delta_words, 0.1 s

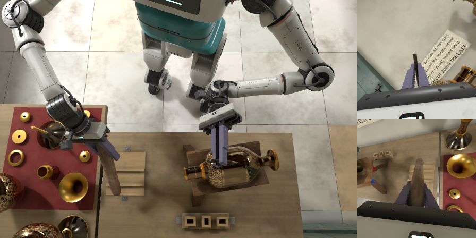R -241 861 92, 32 85 -42, -93 37 4, 38. L 112 686 60, -8 -34 -94, -71 68 -18, 11. Base. Camera 1007, 0 97 25, 100 0 0

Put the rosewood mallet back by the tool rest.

R left 1 down 2 tipaway 0 close 37 L up 1 tipaway 0 close 11
